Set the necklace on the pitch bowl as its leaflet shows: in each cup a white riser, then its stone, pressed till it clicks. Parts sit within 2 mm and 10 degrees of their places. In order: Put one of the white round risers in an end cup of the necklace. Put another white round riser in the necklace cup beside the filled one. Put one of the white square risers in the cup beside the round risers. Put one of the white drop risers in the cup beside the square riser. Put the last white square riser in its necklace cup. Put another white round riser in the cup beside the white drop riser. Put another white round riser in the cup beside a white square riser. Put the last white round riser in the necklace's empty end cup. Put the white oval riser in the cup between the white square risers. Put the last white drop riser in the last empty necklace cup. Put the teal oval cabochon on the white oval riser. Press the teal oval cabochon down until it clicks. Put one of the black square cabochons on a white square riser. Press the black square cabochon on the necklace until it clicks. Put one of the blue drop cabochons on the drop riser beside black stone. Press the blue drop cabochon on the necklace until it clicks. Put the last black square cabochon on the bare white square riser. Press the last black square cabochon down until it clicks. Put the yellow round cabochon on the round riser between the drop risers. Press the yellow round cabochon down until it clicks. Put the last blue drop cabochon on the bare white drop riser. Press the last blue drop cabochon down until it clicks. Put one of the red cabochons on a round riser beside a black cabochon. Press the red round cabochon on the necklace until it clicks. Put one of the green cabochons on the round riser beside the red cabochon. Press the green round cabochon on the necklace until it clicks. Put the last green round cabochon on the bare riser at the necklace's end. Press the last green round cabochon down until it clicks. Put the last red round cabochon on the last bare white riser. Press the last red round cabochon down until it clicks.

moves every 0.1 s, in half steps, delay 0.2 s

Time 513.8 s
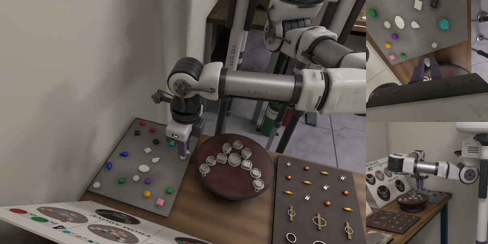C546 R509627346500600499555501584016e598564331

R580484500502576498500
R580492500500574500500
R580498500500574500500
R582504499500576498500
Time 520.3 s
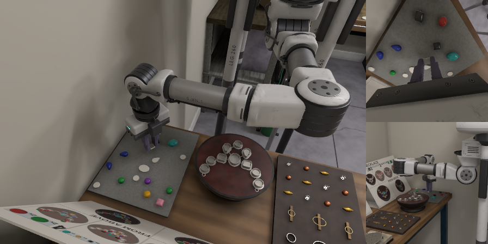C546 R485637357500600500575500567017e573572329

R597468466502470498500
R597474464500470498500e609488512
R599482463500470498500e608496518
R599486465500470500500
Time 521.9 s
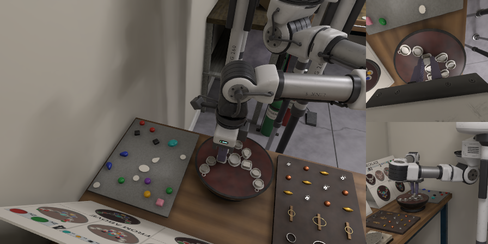C546 R530629341500600500533499594017e620568338

R500502500500500500505
hold
hold
hold
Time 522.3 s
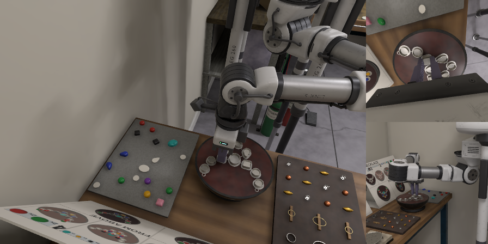C546 R530629341500600501533499594020e620568338

hold
hold
hold
R483486508
R461474518500500500506
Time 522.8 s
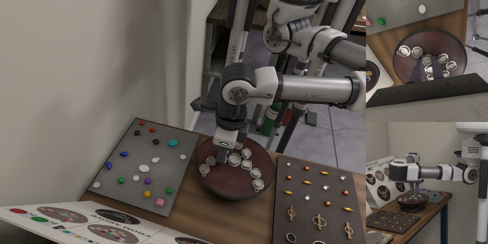C546 R530629341500600500533499594022e620568338

R433480532
R415496542
R413524545
R422550539
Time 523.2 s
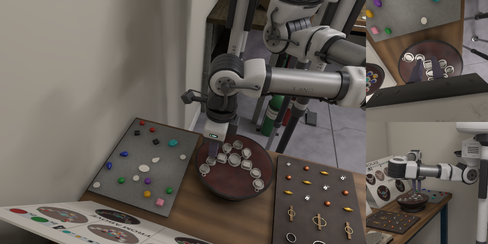C546 R520625346501600500533499594028e606565333

R445568528
R468570515
R487556507
R496536503e495524497
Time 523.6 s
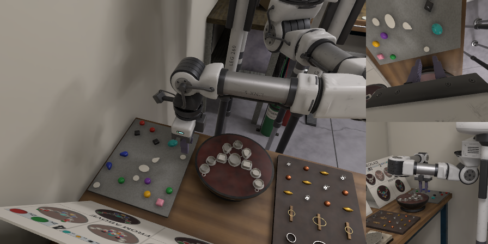C546 R506636353501600500533499594028e591571329

R500518500e500518500
hold
hold
hold
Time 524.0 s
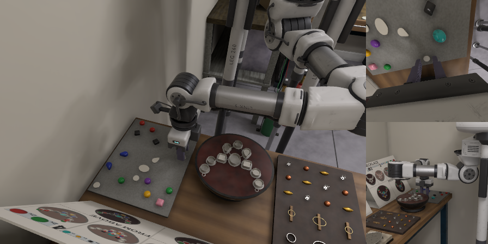C546 R505644354501600500533499594028e591574329

R500512500
R500524500500500500486
R500520500
hold
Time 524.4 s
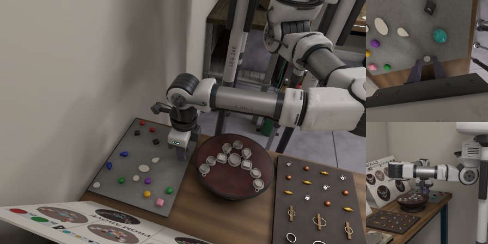C546 R505645354501600500533500594028e591575329

hold
hold
hold
hold
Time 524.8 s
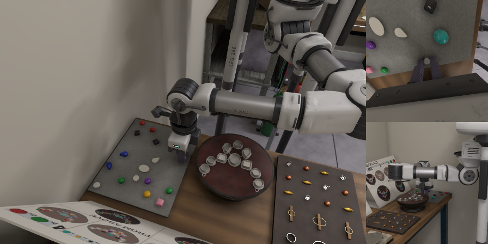C546 R505646354501600500533500594017e591576329

R500500500500500500497
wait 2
R502474500
R508446500
R524422499
R543412499
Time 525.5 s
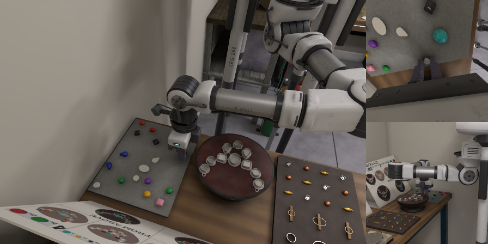C546 R506641354500600500533500594017e592573329

R567420498
R587440498
R602466497
R606486498
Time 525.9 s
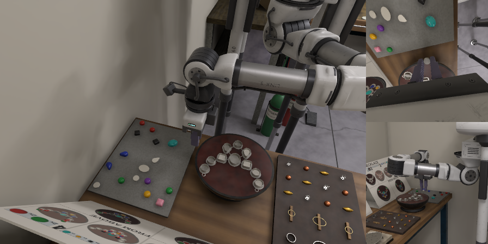C546 R521624353500600500533500594017e607564333

R598506498e605518546
R581518497e589524543
R555522499e557520531
R531520500
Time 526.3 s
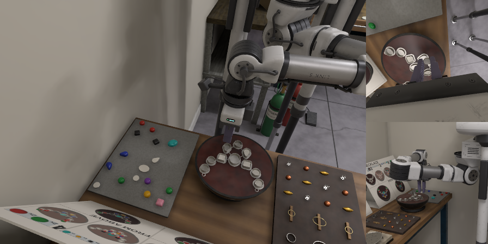C546 R539624353500600500533500594017e629567343

R512512500
hold
hold
R500500500
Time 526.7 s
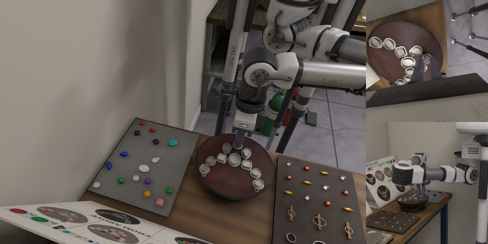C546 R543627353500600500533499594017e633569345

R500502500
R500506500
R500510500
R500510500
R500506498500500500506
hold
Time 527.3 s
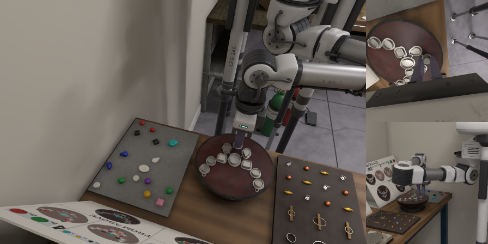C546 R543628353500600501533499594017e633569345

R500500500
hold
hold
hold
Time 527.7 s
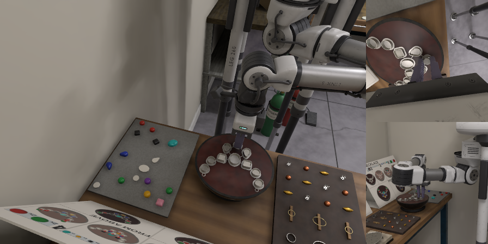C546 R543629353500600501533499594023e633569345

hold
hold
R476492495500494500500
R450486488500488500503
R421488482500478500500
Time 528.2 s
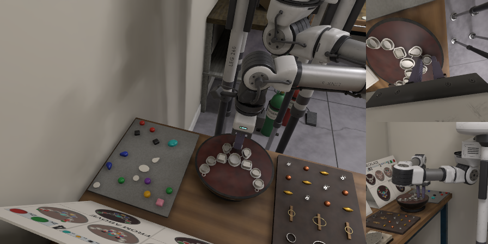C546 R543629353500600501532499595023e631569344

R401494478500468500500
R391498476500464500500
R390502474500464500500
R390508474500464502500
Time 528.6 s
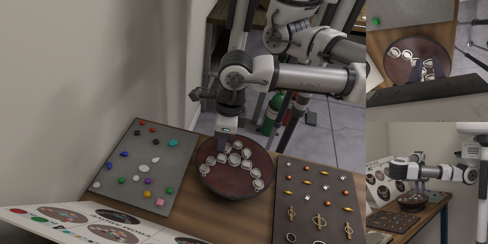C546 R522627348501600501511499599026e611565334

R390512474498462502500
R390516474498462500500e395512485
R392520473498464500500
R395528475500464500500
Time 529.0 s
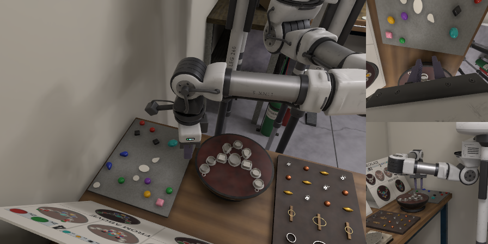C546 R499629342501600501484500599026e587566329

R399536476500464502500
R414544479498466502500
R433550483498468500500
R461544490498478500500
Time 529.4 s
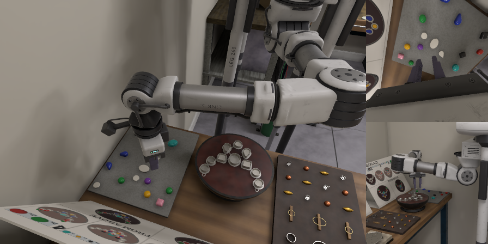C546 R478636337501600501459500591026e567570330

R482532493498488502500
R497518496
hold
R500500500500500500500
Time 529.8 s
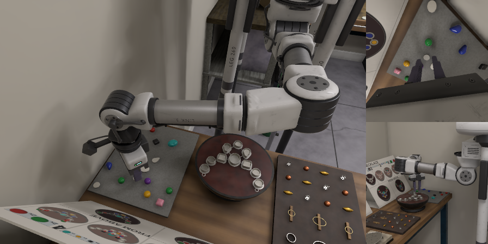C546 R472643335501600500449500586026e561574330

hold
hold
R500512500
R500524500500500500488
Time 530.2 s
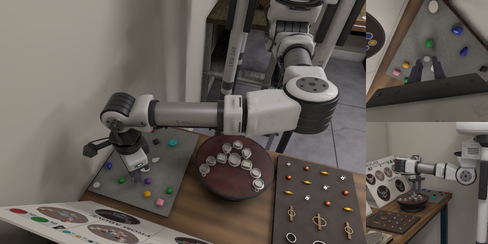C546 R472643336501600500449500586026e561574330

R500520500
hold
hold
hold
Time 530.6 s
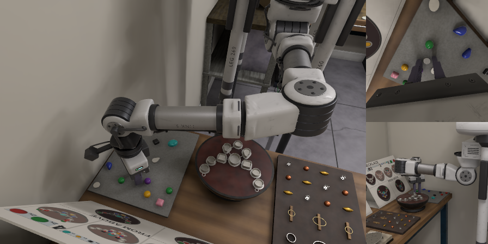C546 R472647336501600500449500586026e561575330

hold
hold
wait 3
R504474499
R510446500
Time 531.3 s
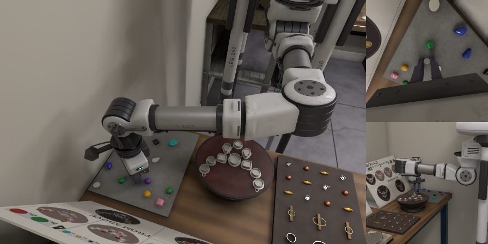C546 R472647336501600500449500586017e561575330

R527422503500494500500
R548414504500486500500
R573420505500470500500
R591436506502454500500
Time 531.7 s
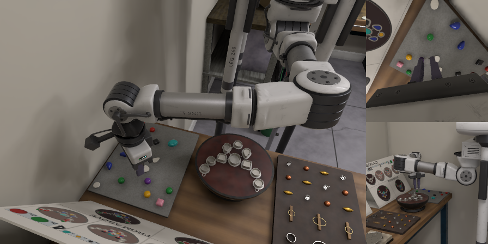C546 R478632336500600500445500583017e568567330

R601458506502446500500
R608474506502444498500e604478507
R612490507502444498500
R612502507502446500500
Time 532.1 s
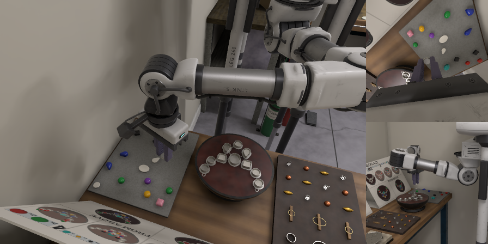C546 R499622337500600500418500558017e589560331

R599516506502448500500
R581526506502454498500
R552528504500468498500
R527524501500482500500
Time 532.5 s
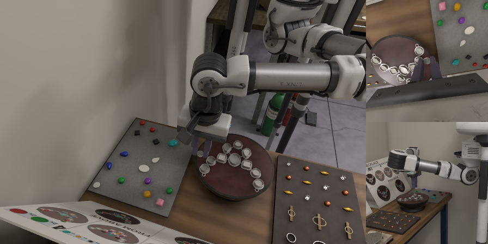C546 R520624339500600500403500524017e609558335

R510514500
hold
hold
R500506500
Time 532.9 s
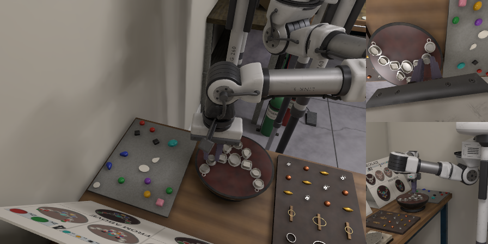C546 R523627339500600500401500516017e613559337

R500510500
R500510500
R500504500500498500510
R500502500500498500506
hold
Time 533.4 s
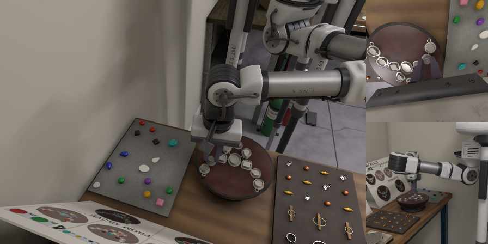C546 R523629339500600500401500516017e613559336

hold
hold
hold
hold
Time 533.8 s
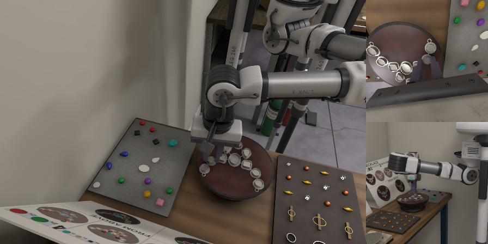C546 R523629339500600500401500515023e613559336

hold
R479492498
R454486495500500500505
R425486493
R406492491500498500500
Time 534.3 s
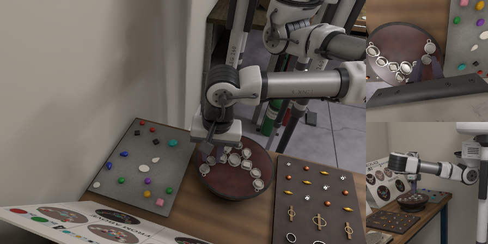C546 R520628339500600500401500515023e608559335

R398498491504484501500
R398502489510470500500
R398504489515460501500
R396506491515454501500
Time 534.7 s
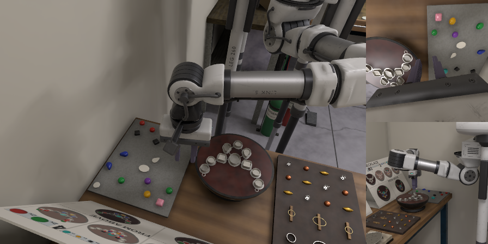C546 R498627336501600504400501504028e587560331

R398510491515452503500e416528499
R398512489515452505500e419534503
R398516489515450505500e426534507
R398520491514450507500
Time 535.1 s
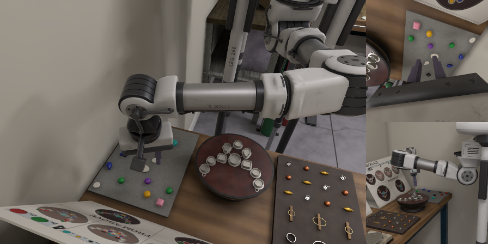C546 R479628334497599514403501475028e568565330

R402526490514452509500
R406534489512452510500
R420542490510454510500
R437544493508458511500
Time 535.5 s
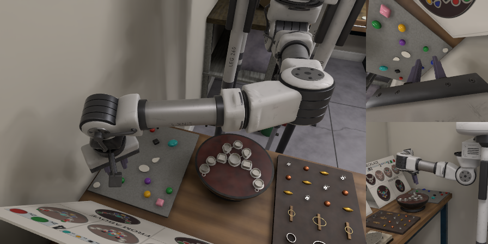C546 R455634332485596522421501439028e553572333

R464540493506470509500
R485530495503484505500
R497516496501492504500
hold
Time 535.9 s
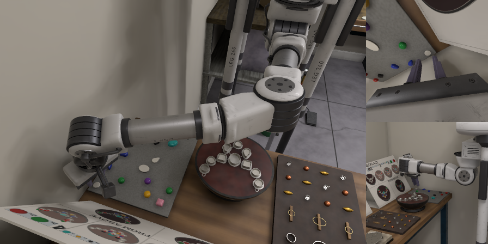C546 R446642331475594522436501423028e549578334

hold
hold
R498502500
R496506503
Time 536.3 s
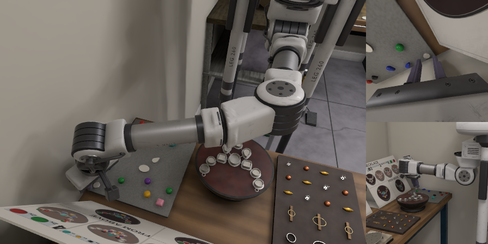C546 R446643331474594521438500422028e550578334

R496514503
R498520500
hold
R500504500
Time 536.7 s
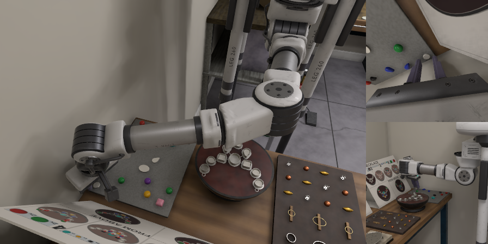C546 R445645331474594521438500422028e549580334

R500500500
R500500500500502500486
R500502498
hold
hold
